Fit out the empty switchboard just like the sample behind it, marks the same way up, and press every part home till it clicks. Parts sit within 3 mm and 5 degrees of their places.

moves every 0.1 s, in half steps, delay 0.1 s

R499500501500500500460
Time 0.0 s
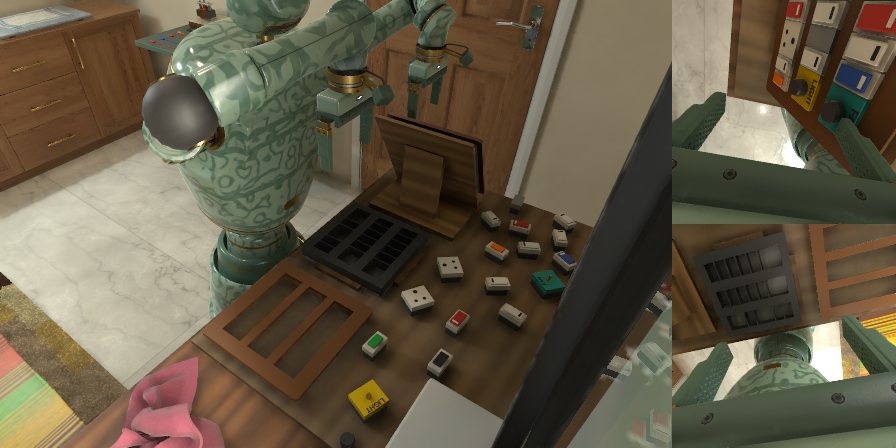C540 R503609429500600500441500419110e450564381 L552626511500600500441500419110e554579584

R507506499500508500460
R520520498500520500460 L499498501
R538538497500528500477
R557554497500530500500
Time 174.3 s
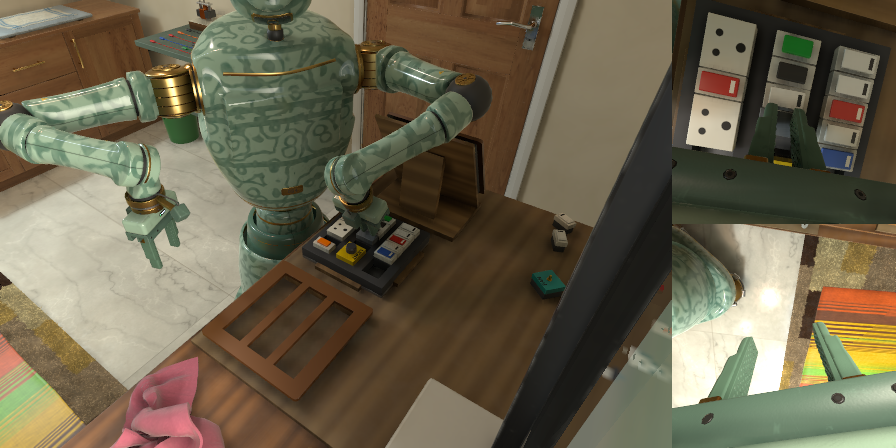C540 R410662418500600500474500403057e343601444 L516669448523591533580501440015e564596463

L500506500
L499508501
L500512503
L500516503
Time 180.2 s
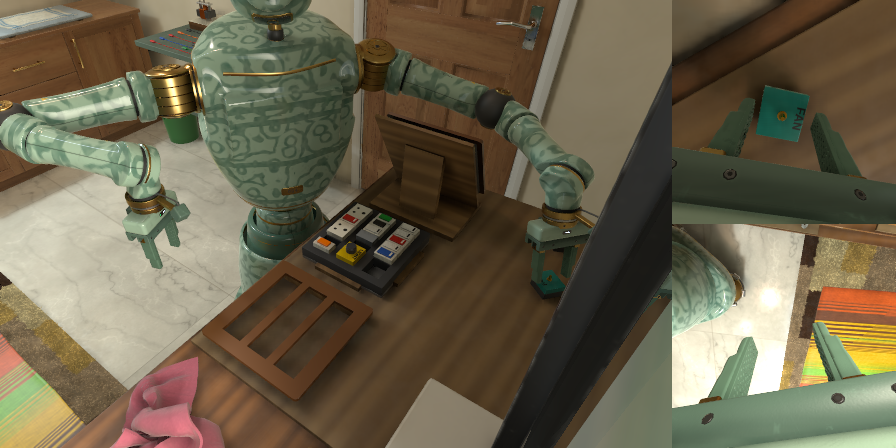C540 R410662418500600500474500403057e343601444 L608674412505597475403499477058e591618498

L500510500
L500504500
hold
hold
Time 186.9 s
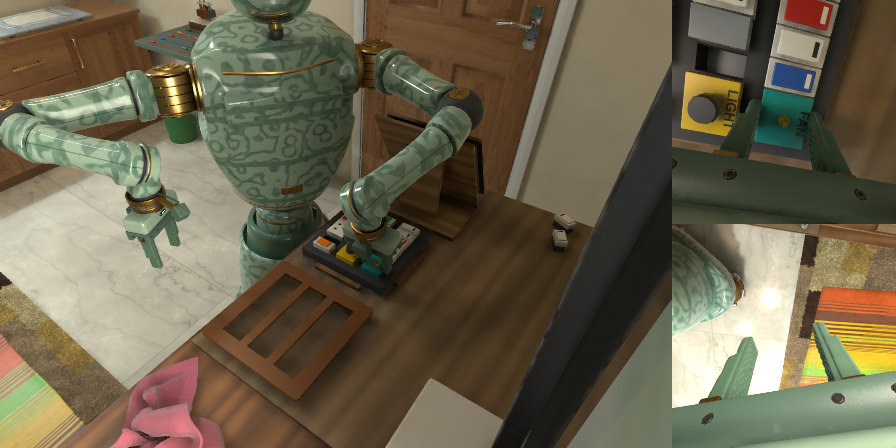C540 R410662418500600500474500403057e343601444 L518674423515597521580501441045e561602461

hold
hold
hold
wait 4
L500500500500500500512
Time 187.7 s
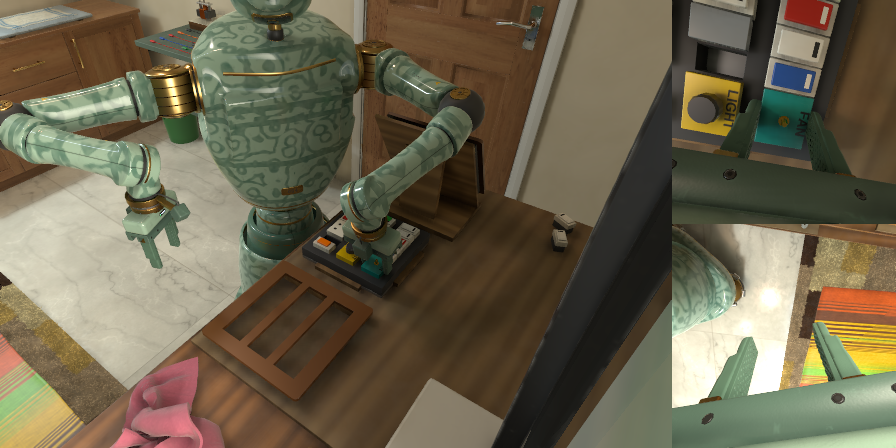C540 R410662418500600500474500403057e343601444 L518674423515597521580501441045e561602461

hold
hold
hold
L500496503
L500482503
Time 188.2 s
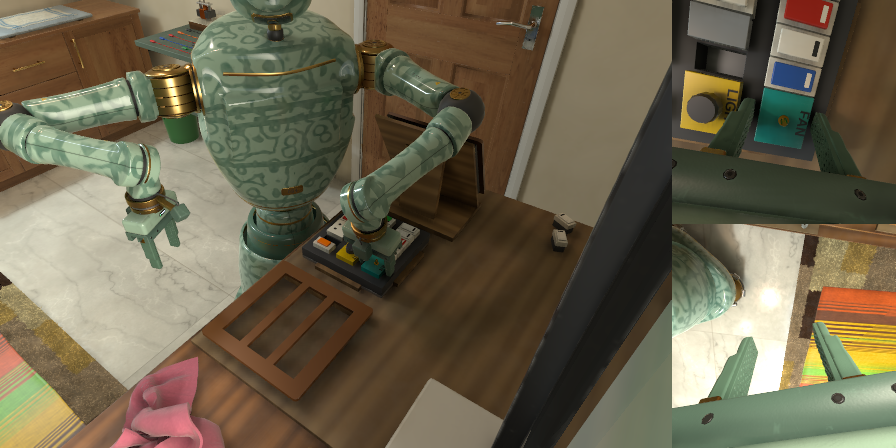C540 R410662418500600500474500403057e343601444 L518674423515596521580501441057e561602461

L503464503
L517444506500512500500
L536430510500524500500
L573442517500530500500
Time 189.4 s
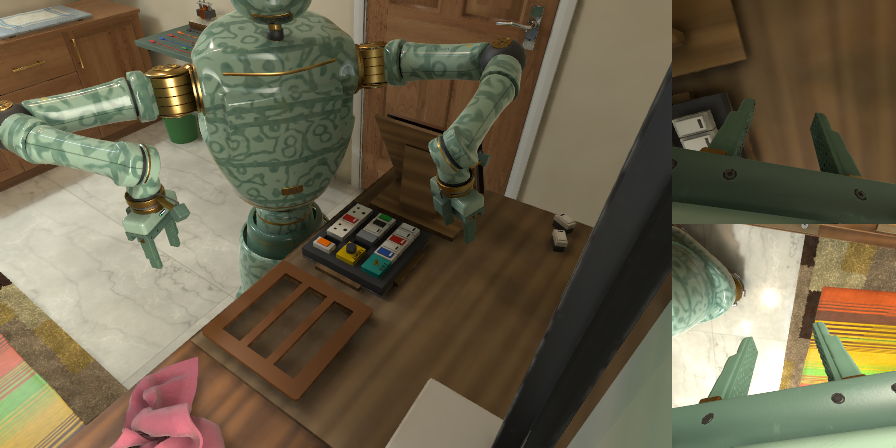C540 R410662418500600500474500403057e343601444 L566658434523597511543500410057e587587490

L626498530501530499500
L626498530501532499500
L625500529499532499500
L628502529499530499500
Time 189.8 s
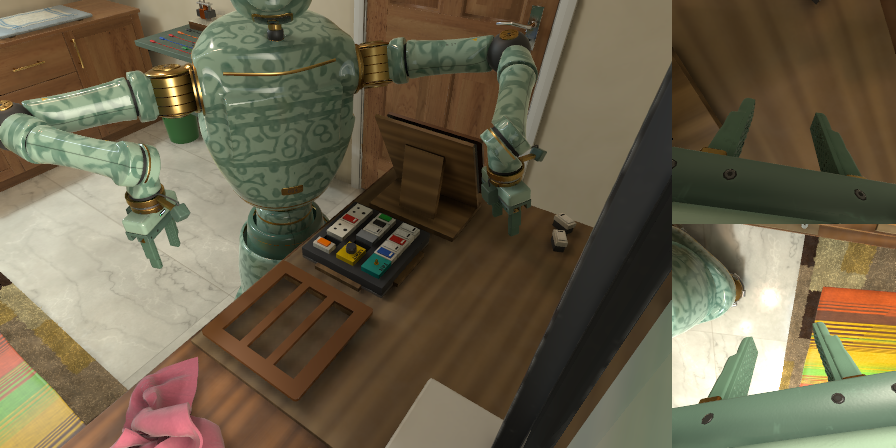C540 R410662418500600500474500403057e343601444 L593658440525597506522500402057e595588506

L625504529500530497500
L614512526500532497500e510528540
L597524522499532499500e509530527
L570538517500530500500e505526517
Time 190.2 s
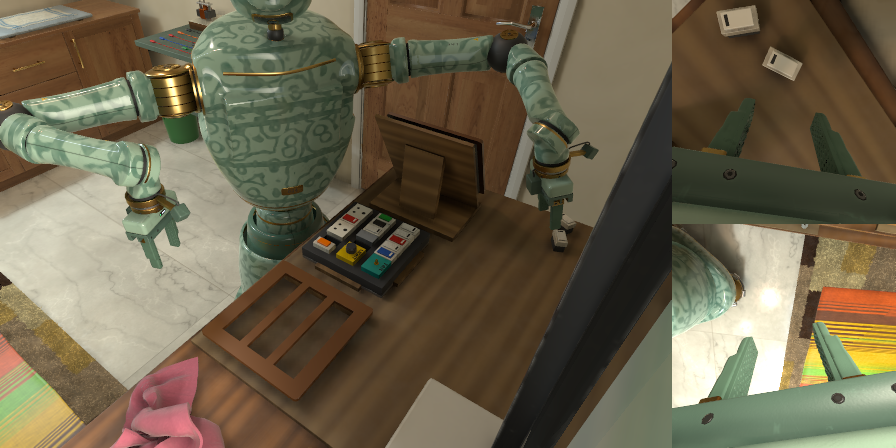C540 R410662418500600500474500403057e343600444 L619659445526597500499500400057e598592517

L541544509500528497500
L517536503500518497500
L504524502499508499500
L500512500
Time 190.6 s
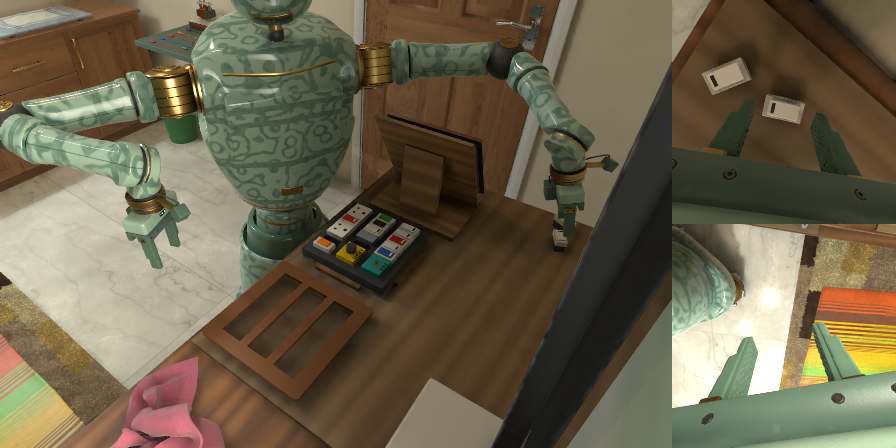C540 R410662418500600500474500403057e343601444 L629668447525597495480500402057e599597520

hold
hold
hold
L500512500
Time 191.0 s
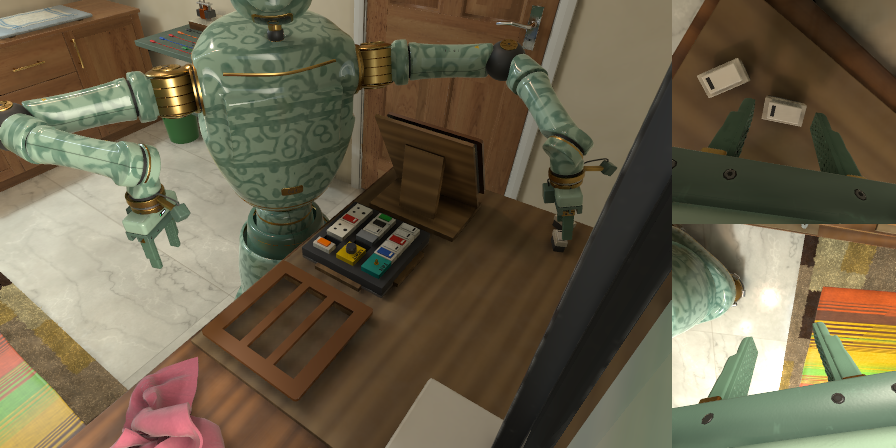C540 R410662418500600500474500403057e343601444 L629669447525597494479500402057e599597520

L500526497501500501500
L500530497
L501526499
L500520503
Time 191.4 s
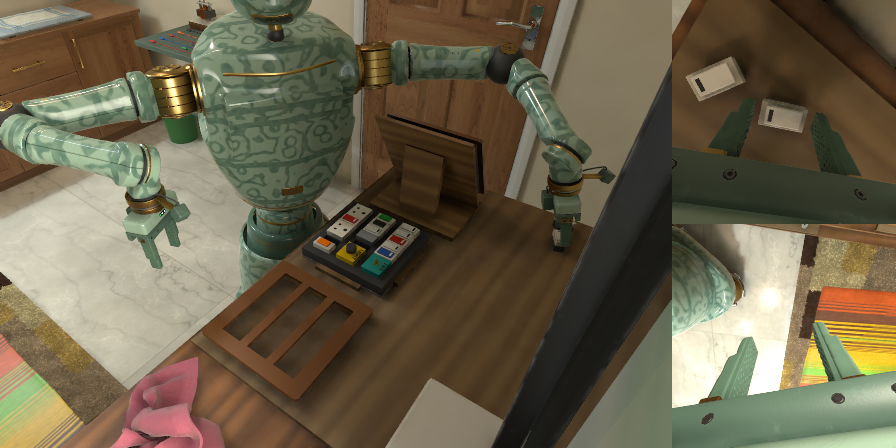C540 R410662418500600500474500403057e343601444 L629675447525597495479500402057e598599518

L499510501
L499504501
L500500500
hold
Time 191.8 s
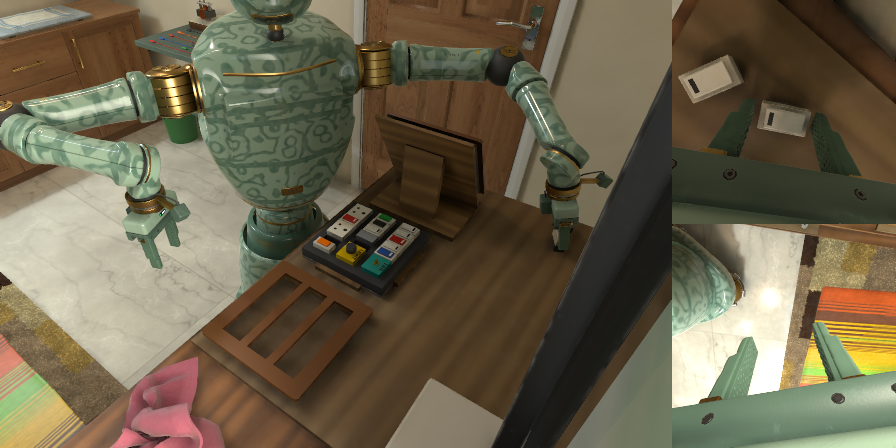C540 R410662418500600500474500403057e343601444 L629677447525597495479500402057e598600517

hold
L499498501500500500460
L499498501500500500460
L500500500500500500460
L500500500500500500490
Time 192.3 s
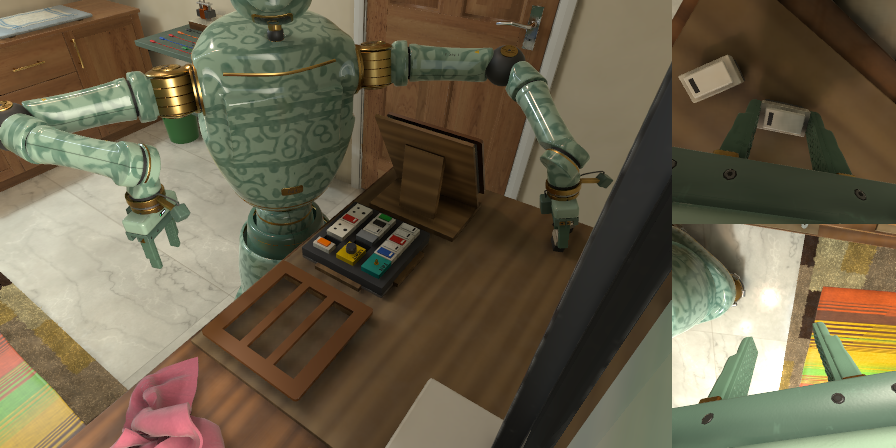C540 R410662418500600500474500403057e343601444 L629677447525597495479500402045e598600517

L500496500500500500490
L499484501500500500490
L493468498
L474454489503506503500
L450444475506510503500
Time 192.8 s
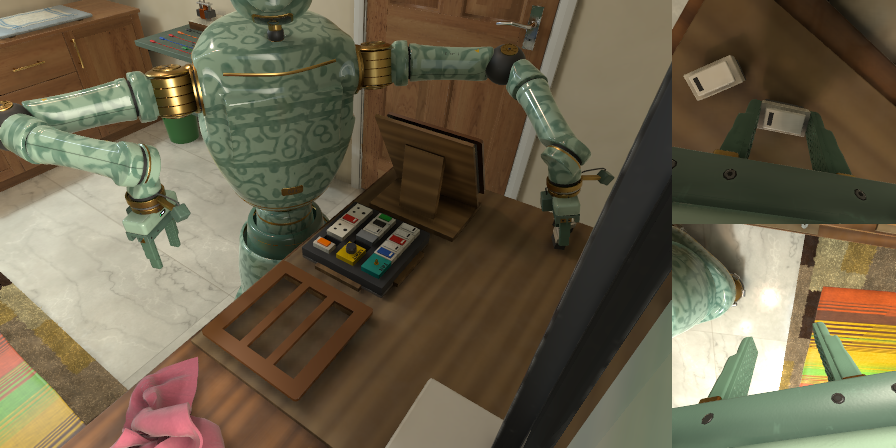C540 R410662418500600500474500403057e343601444 L628674447525597495479500402045e598599518

L429438465507514505500
L415436461508518506500
L408438462507522507500
L402440465507524507500
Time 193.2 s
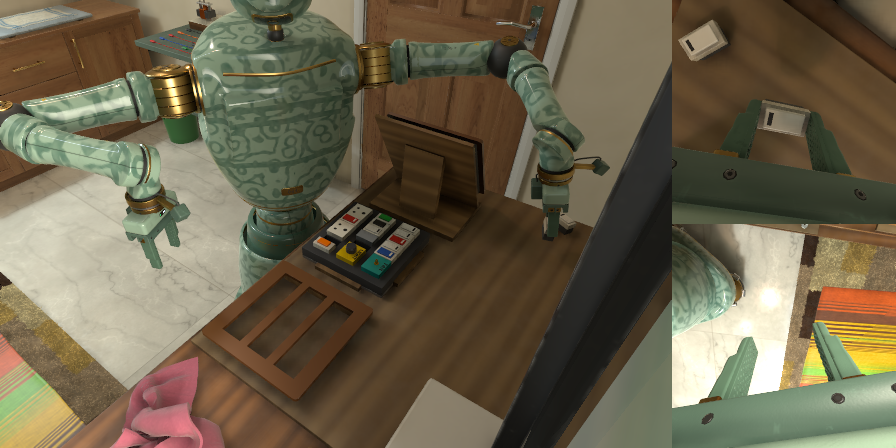C540 R410662418500600500474500403057e343601444 L615661440522598497469504405045e597593514

L399442471508526506500
L398446478508528506500
L392452483505532506500e483464472
L389458489505536506500e483466472
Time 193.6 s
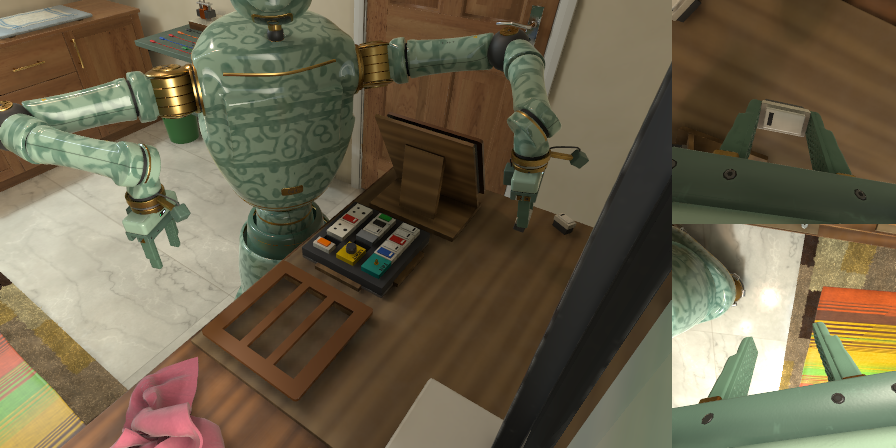C540 R410662418500600500474500403057e343601444 L594649434517598498452507413045e595586508

L384470495507542507500e483474470
L383480500507546507500e483480470
L381490507504550507500e481482468
L379500511501552507500e484488471
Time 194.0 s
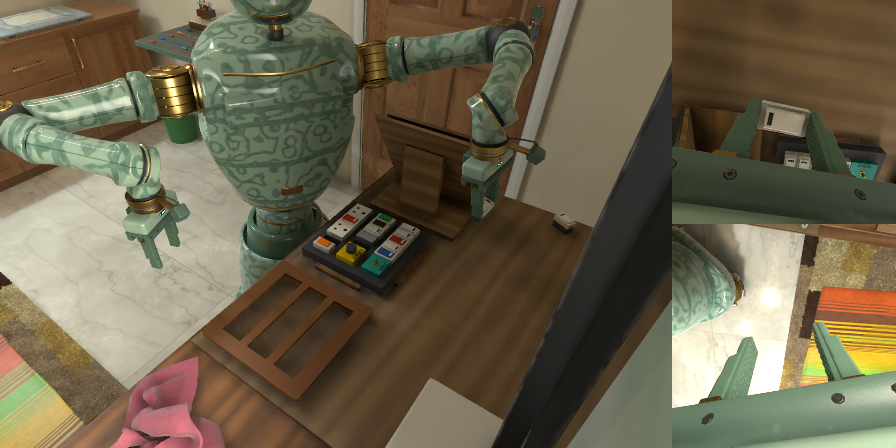C540 R410662418500600500474500403057e343601444 L570643433513599498428508431045e591580502

L381512515498558507500e487498471
L382522519497562508500e486506467
L384530522497564508500e489516464
L384534522494566508500e487518463
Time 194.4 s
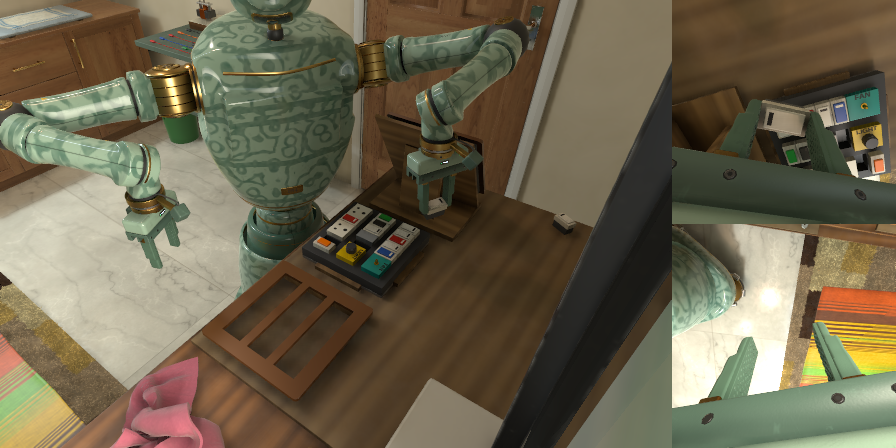C540 R410662418500600500474500403057e343600444 L545645436508599494406505466045e588579495

L383536521491566508500e481518455
L385532519488564508500e474514451
L383530518488562508500
L382530517488562508500
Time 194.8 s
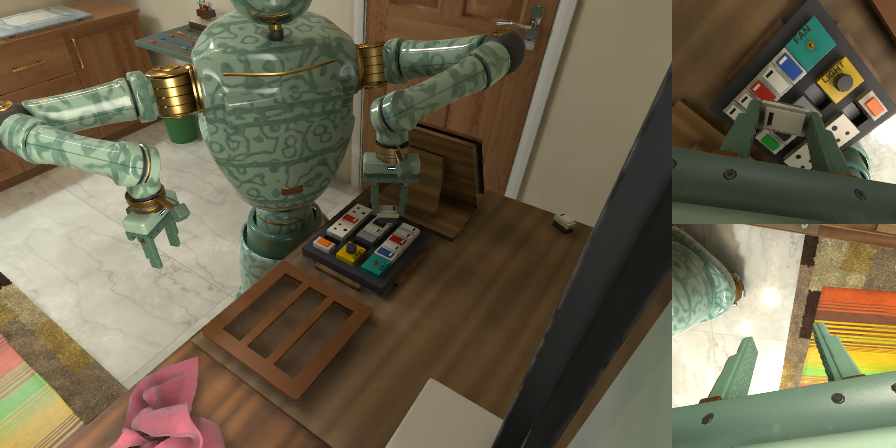C540 R410662418500600500474500403057e343601444 L522652440499599486401500512045e583582486

L390528514487556507500
L405530515488550505500
L429532511491536505500
L452534507493524504500
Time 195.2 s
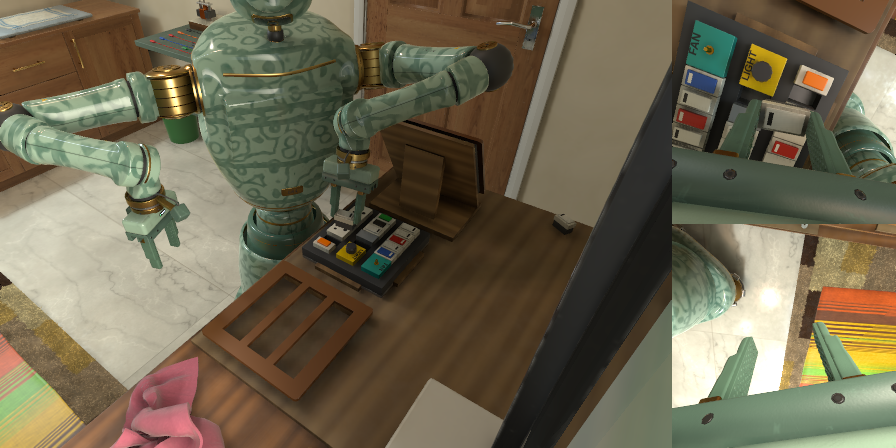C540 R410662418500600500474500403057e343601444 L499658444489597481413500550045e574585473

L476530503496512504500
L491522502
hold
hold
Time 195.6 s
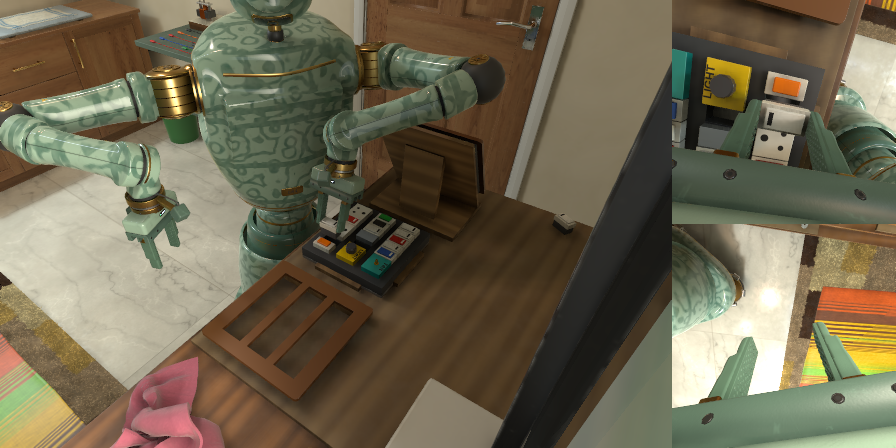C540 R410662418500600500474500403057e343601444 L493664444484597479419499559045e570589469

L500500500
hold
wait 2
L499500501500500497500
L500502500502502496500
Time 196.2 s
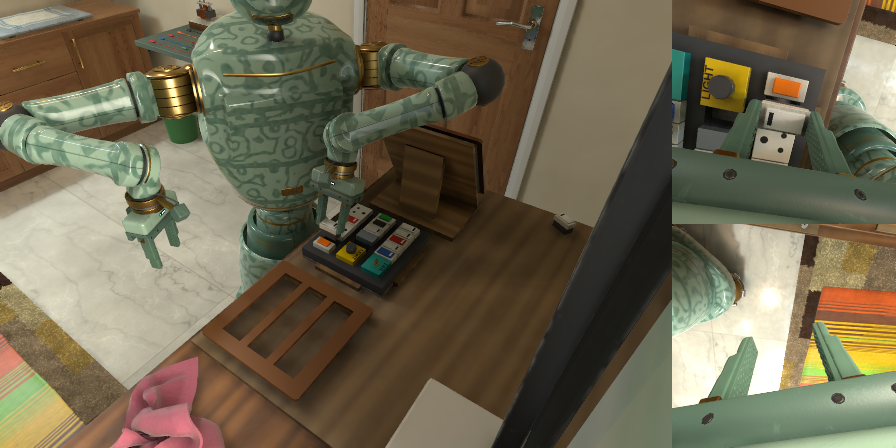C540 R410662418500600500474500403057e343601444 L493665444484597479419499559045e570590469

L500506497
L500508497
L500510500
L500512503
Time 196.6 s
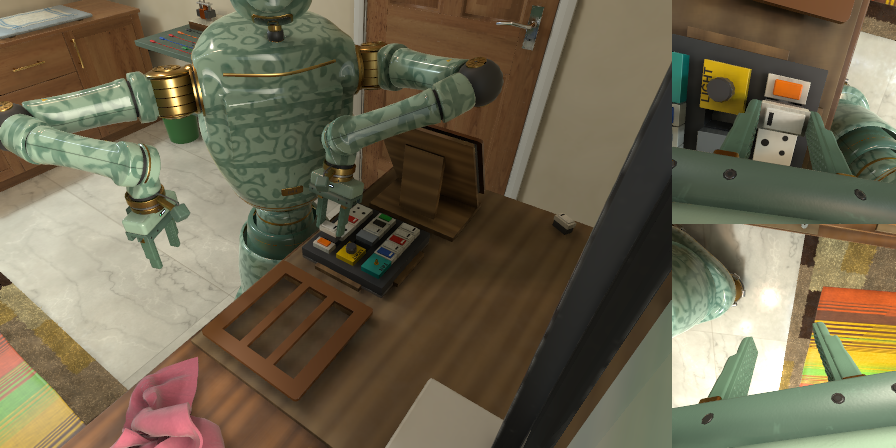C540 R410662418500600500474500403057e343601444 L493666444486597480420500560045e569590468

L500512503
L500510500
L500510500
L501510501
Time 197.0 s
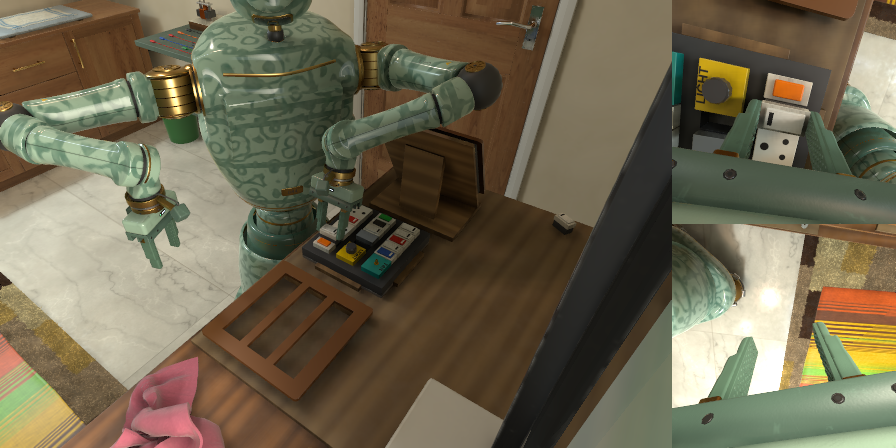C540 R410662418500600500474500403057e343601444 L493669444486597480420500560045e569591467

L501510501
L500510500
L499512501
L501514501
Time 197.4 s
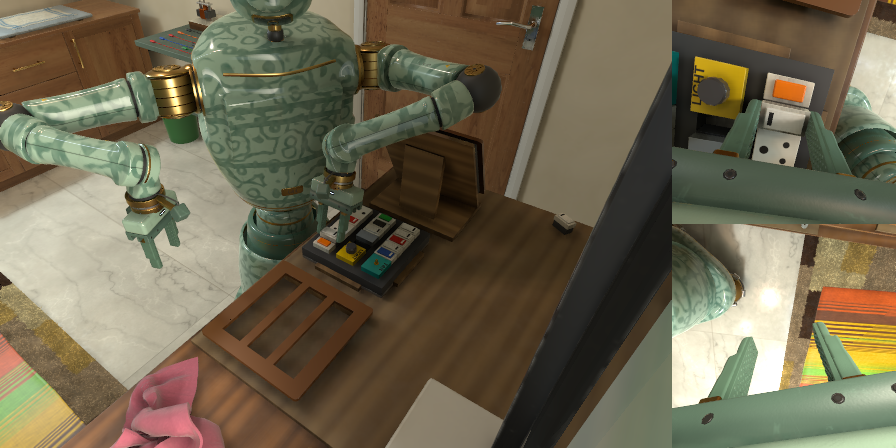C540 R410662418500600500474500403057e343601444 L493671444485597480420500560045e569593467

L501514501
L501512501
L501514501
L501518501
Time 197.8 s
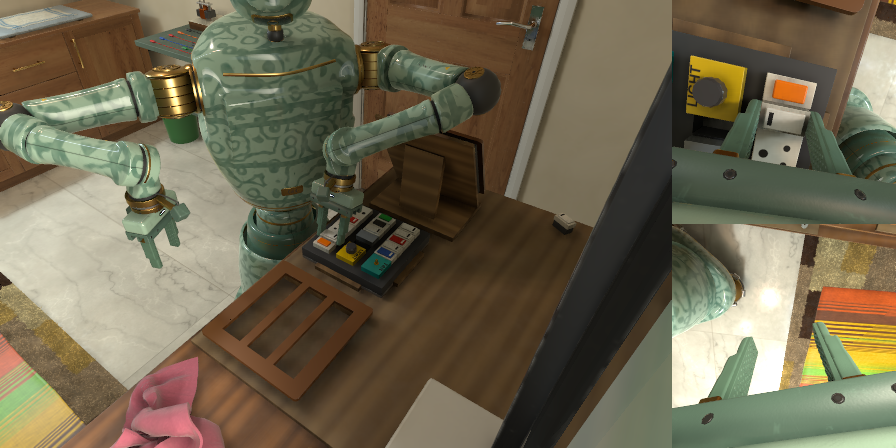C540 R410662418500600500474500403057e343601444 L493673444485597479420500560045e569594467

L501522501
L501520501
L501522501
L501524501
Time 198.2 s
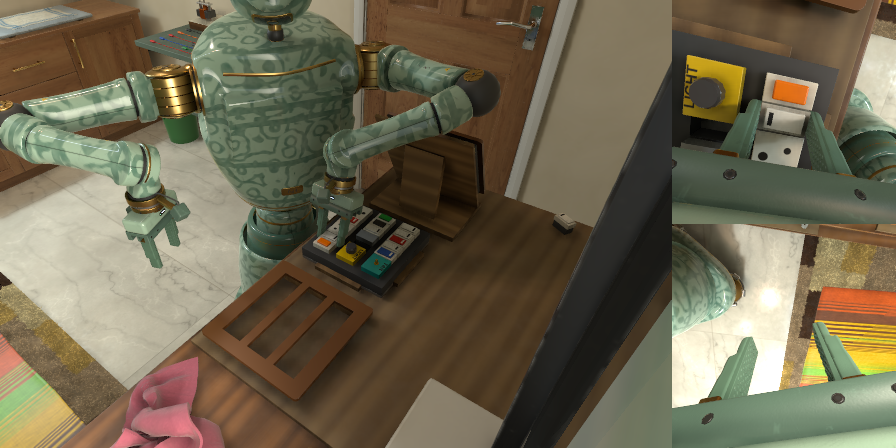C540 R410662418500600500474500403057e343601444 L493674444485597479420500560045e569595467

L500500500500500500500
L500500500501500499500
hold
hold
